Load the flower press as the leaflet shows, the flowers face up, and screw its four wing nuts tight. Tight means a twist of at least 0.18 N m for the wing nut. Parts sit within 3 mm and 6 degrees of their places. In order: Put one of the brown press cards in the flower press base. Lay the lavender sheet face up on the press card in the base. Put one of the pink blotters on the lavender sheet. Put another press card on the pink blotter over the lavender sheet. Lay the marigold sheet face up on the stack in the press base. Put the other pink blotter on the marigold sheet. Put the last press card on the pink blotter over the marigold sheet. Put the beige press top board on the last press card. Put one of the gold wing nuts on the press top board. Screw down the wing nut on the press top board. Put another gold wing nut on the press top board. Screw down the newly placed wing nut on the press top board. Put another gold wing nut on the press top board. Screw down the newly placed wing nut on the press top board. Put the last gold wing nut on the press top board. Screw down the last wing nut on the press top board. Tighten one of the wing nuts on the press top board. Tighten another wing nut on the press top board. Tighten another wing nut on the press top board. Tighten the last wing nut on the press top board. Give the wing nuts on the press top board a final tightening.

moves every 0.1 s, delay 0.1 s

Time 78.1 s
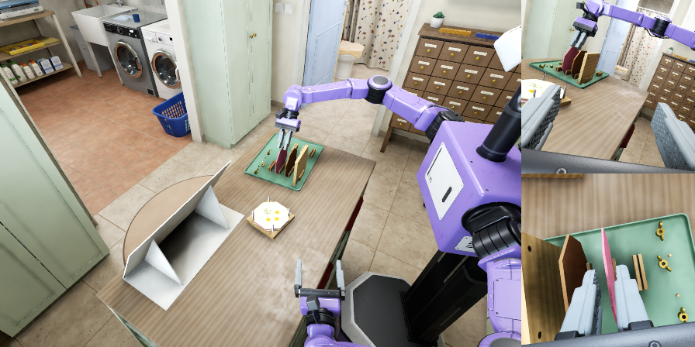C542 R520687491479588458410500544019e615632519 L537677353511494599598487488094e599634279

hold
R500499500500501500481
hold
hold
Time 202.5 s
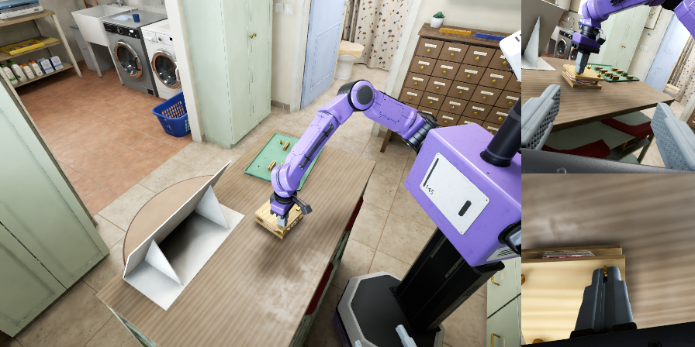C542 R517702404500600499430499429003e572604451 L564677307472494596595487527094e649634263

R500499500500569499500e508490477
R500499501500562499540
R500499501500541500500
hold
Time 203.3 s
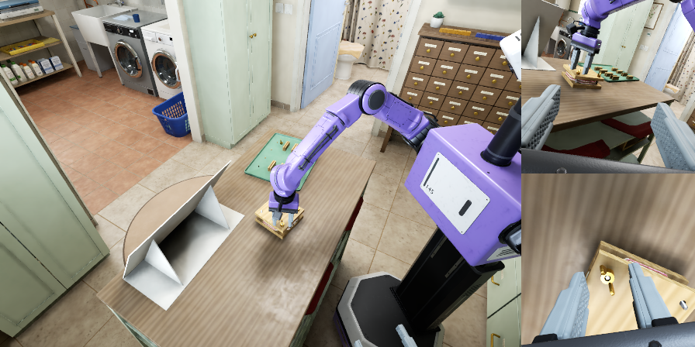C542 R516702405500600499400500509043e575600443 L564677307472494596595487527094e649633263

R500500500500435500500
R500500500500431500500
R500500501500431501500e491513524
R500501500500431501500
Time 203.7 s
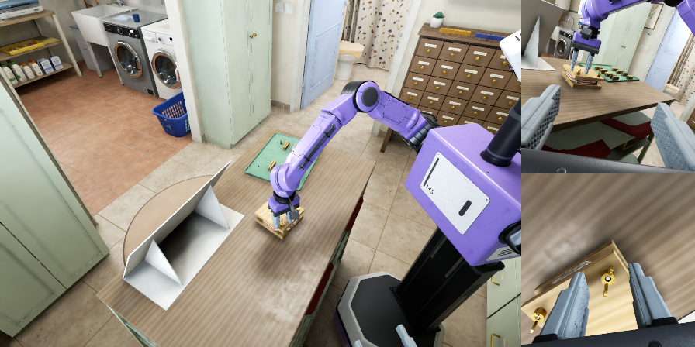C542 R517702405501600499417500445043e573603449 L564677307472494596595487527094e649633263

R500500500500431500500
R500500500500431500500e492517520
R500500501500431500500
R500500501500432500500
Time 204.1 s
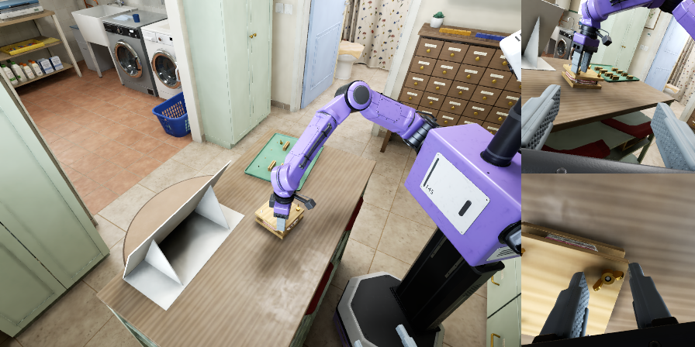C542 R517702404500600500486500401043e570608457 L564677307472494596595487527094e649634263

R500500500500432500500e495517517
R500500500500431500500
R500500500500431500500
R500500500500431501500e496518514
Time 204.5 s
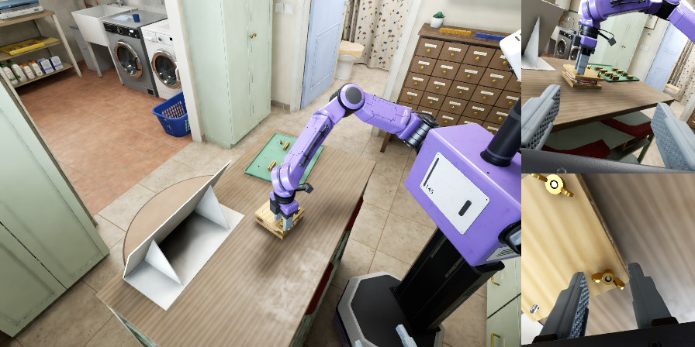C542 R517702405500600500571499430043e567616464 L564677307472494596595487527094e649633263

R500500500500431500500
R501500500500431500500
R500500500500431500500e497519510
R500500500499431500500
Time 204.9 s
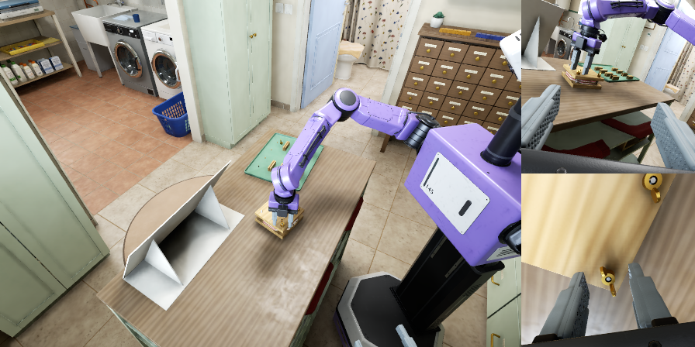C542 R517702405501600500600499496043e566620467 L564677307472494596595487527094e649633262

R500500500499431500500
R500500500500431501500
R500500500500431501500e499516507
R501500500500431501500
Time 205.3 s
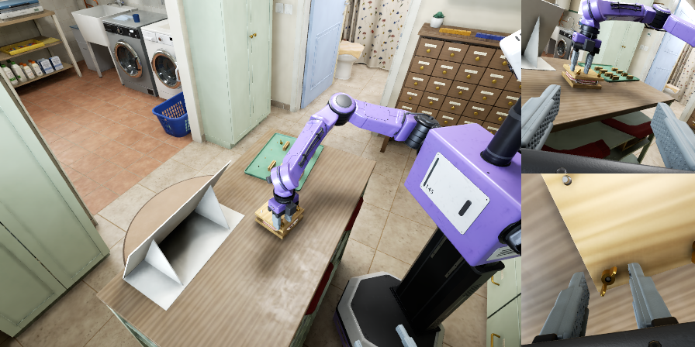C542 R516702405500600500562500578043e565627470 L564677307472494596595487527094e649633263

R500500500500432500500
R500501501500431500500e499516504
R500501500500431500500
R500500500499431500500
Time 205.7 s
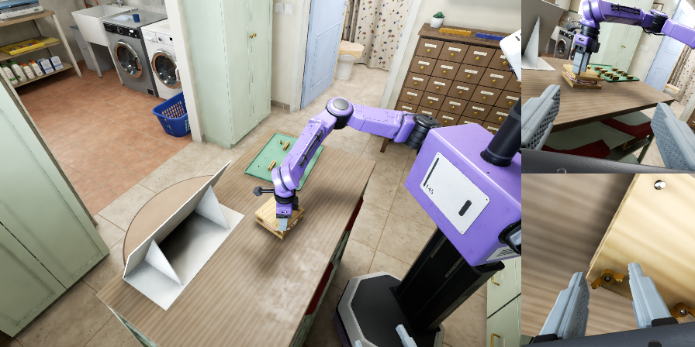C542 R517702405500600500494500600043e565631471 L564677307472494596595487527094e649633263

R500499499499431500500e501515505
R500500500500431501500
R500501500500431501500
R500500500500438501500e500513502
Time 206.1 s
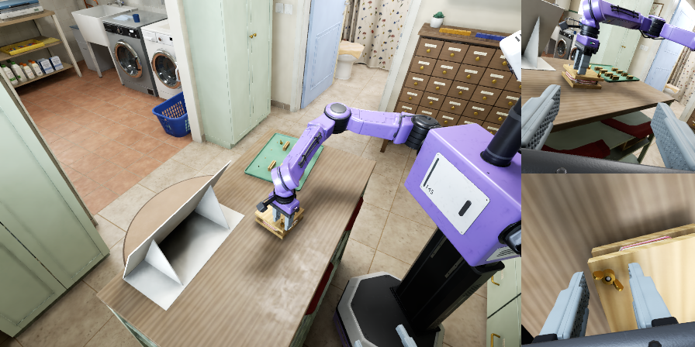C542 R517702405500600500416500554043e565638473 L564677307472494596595487527094e649634262

R500500500500459500500
hold
hold
hold
